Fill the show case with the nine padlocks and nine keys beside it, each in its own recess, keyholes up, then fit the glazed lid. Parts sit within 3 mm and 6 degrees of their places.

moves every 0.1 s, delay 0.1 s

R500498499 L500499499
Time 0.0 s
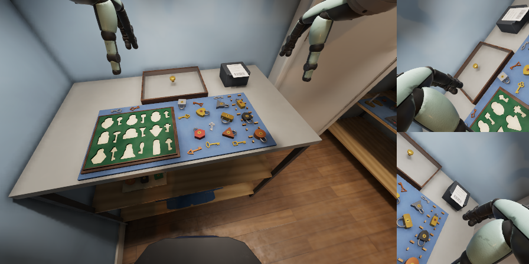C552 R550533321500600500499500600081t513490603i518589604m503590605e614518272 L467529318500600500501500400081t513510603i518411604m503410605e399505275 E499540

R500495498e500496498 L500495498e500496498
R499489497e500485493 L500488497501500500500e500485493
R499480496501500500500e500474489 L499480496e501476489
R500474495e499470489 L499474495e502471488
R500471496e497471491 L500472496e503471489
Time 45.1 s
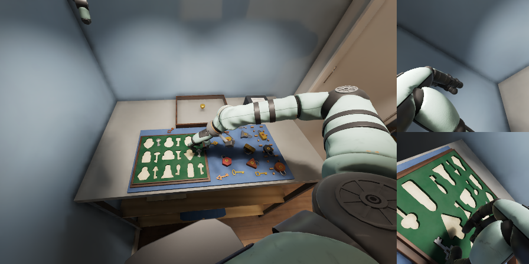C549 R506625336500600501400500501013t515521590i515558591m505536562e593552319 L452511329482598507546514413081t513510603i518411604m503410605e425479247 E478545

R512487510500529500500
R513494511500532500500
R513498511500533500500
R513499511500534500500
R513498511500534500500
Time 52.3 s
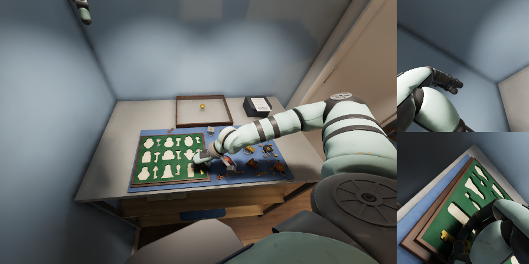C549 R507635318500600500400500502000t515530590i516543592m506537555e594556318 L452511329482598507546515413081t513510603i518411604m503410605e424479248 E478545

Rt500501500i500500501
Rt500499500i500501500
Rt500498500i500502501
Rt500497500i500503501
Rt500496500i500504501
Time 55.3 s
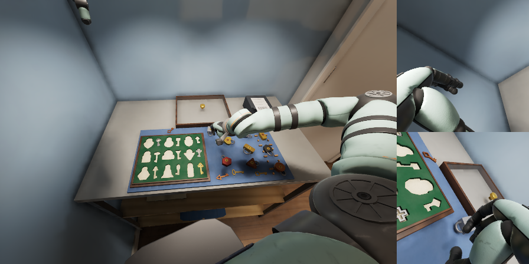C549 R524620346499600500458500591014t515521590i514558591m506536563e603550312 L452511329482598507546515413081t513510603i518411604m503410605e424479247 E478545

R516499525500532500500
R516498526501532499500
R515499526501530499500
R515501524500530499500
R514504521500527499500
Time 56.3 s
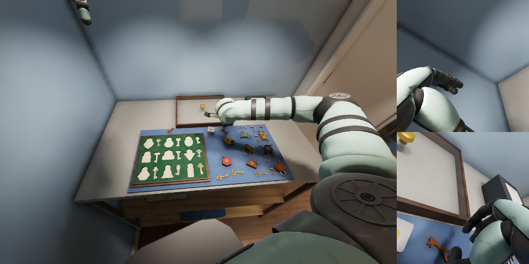C549 R539627370500600500550500587014t515521590i514558591m506536563e592558319 L452511329482598507546515413081t513510603i518411604m503410605e424479247 E478545

hold
hold
hold
R499506499t500505500i500495500
R499513500
R500516500
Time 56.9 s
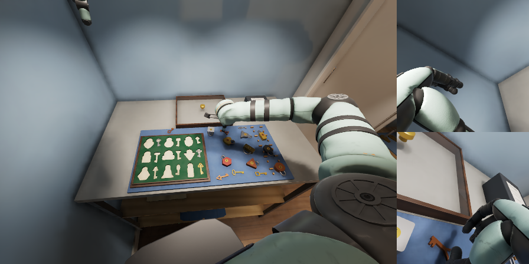C549 R539629370500600500550500587013t515522590i514557591m506536563e591559319 L452511329482598507546515413081t513510603i518411604m503410605e424479247 E478545

R500515499i501495500
R500512499t500501500
R500508499t500501500i501495500
R499504499t500502500i500495500
R499501498t500503500i500495500
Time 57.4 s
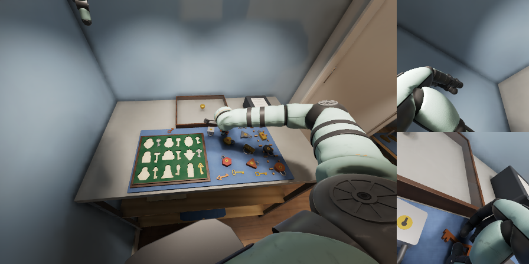C549 R539637370500600500550500587004t515526590i515550591m506536563e590563319 L452511329482598507546515413081t513510603i518411604m503410605e424479247 E478545

Rt500503500i500495500
Rt500504500i501496500
Rt500504500
Rt500499500i500499500
Rt500501498i500497498m500500499
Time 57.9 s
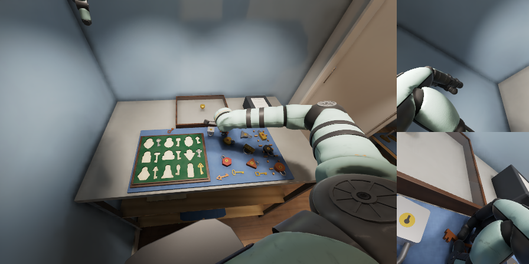C549 R539638370500600500550500587000t515530591i516544592m506536563e589564319 L452511329482598507546515413081t513510603i518411604m503410605e424479247 E478545

Rt500503498i500496497m500500497
hold
Rt501504499i501496498m500500497
Rm500500497
hold
R500494499m500500497
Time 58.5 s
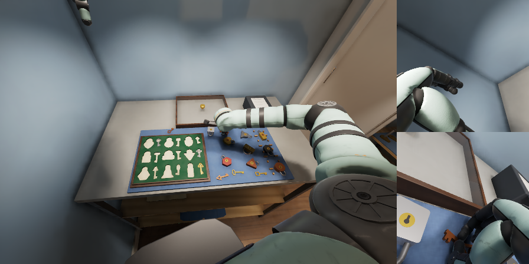C549 R539638370500600500550500587000t515530590i516543592m506537559e589564319 L452511329482598507546515413081t513510603i518411604m503410605e424479247 E478545

R500487499
R499477499
R498468499m500501498
R493466495500493500500
R485471489500484499500
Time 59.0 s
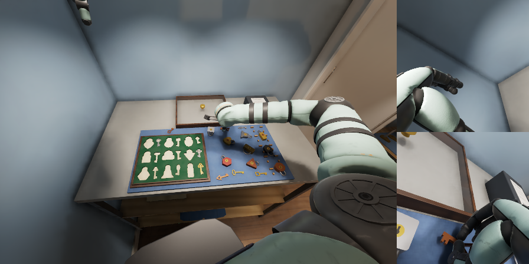C549 R539629370500600500550500587000t515530591i516543592m506537555e591559319 L452511329482598507546514413081t513510603i518411604m503410605e424479247 E478545

R479480485500478499500
R476490483500475500500
R475496483500474500500
R475499483500474500500e501499500
R475499483499473501500
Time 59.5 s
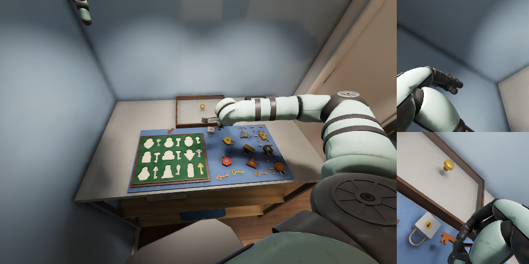C549 R528620363501600501511499599000t515530591i516543592m506538554e594556318 L452511329482598507546514413081t513510603i518411604m503410605e424479247 E478545

R474498482499473501500
R474498482500473501500
R474499482500473500500
R474499482500474500500
R474499483500474501500
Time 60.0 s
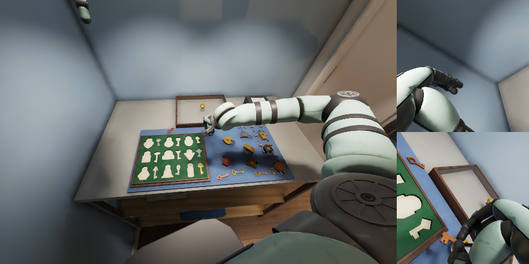C549 R514620354501600500461500592000t515530591i516543592m506538554e594555318 L452510329482598507546515413081t513510603i518411604m503410605e424479247 E478545

R475498483499473501500
R475498483499473500500
R475499483500473500500e487497507
R475499483500473501500t500505498
R475498482499474501500
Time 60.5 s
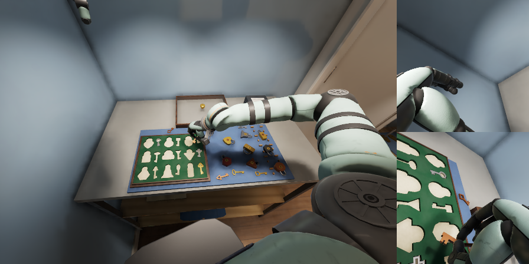C549 R500621345501600501421500561000t515530591i516543592m506538554e589555321 L452511329482598507546515413081t513510603i518411604m503410605e425479247 E478545

R475498482499474500500
R475500483500474500500
R475504484500475500500
R480510486500479500500
R486517489500485500500
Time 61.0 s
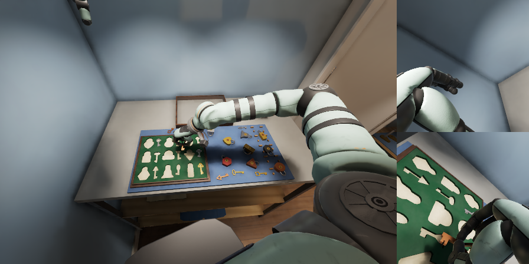C549 R488621337500600500402500521000t515530591i516543592m506538554e579555326 L452511329482598507546515413081t513510603i518411604m503410605e425479247 E478545

R492519493500491500500
R497516497
R500510498
hold
hold
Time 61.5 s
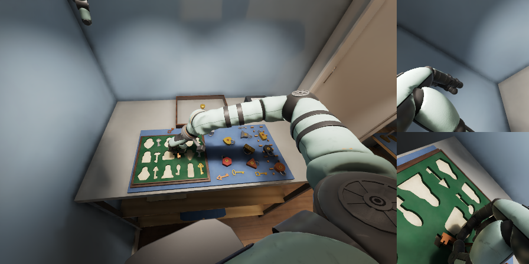C549 R483631334500600500400500501000t515530591i516543592m506538554e573561327 L453511329482598507546515413081t513510603i518411604m503410605e425479247 E478545

hold
R499500499500499500500
R499503498
R500505498
R500505499
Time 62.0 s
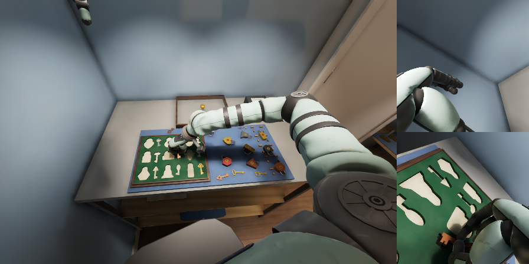C549 R482632334500600500400500500000t515530591i516543592m506538554e573562327 L452511329482598507546515413081t513510603i518411604m503410605e425479247 E478545

R500505499
R500504499
hold
hold
hold
